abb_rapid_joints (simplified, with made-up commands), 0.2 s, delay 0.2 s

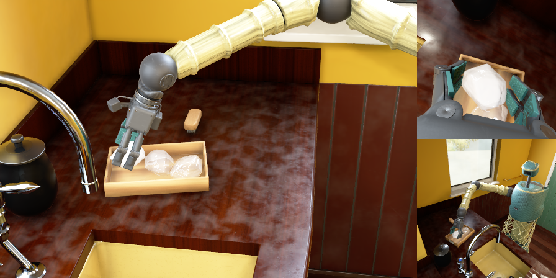R joints 109 26 63 72 99 56 33, 1011 -120 79, 42 10 -90, 22 -97 -1, 88. Torso joints 589. Camera 566 1068 857, 17 -84 -51, -98 -17 -3
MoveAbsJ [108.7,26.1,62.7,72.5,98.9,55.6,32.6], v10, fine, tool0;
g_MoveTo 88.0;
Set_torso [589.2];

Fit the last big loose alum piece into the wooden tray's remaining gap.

MoveAbsJ [108.1,26.2,62.7,72.3,98.9,55.1,31.7], v20, fine, tool0;
g_MoveTo 76.0;
